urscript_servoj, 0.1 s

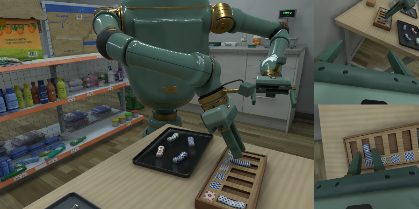R joints 86 1 -94 53 -113 58 -16, 634 64 54, 28 38 -88, 80 -60 0, 26. L joints -39 78 7 131 -32 -15 -82, 417 299 90, 80 -44 -41, -48 -88 0, 110. Torso joints 295. Camera 1084 -193 330, -94 13 -31, 15 99 -3
servoj([1.4942, 0.0253, -1.6443, 0.9181, -1.9777, 1.0209, -0.2810]) # right
rq_move(196) # right
servoj([-0.6881, 1.3541, 0.1143, 2.2837, -0.5555, -0.2587, -1.4227]) # left
rq_move(0) # left
set_torso([0.295])

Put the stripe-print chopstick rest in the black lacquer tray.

servoj([1.4721, 0.0182, -1.6385, 0.8876, -1.9603, 1.0023, -0.3292]) # right
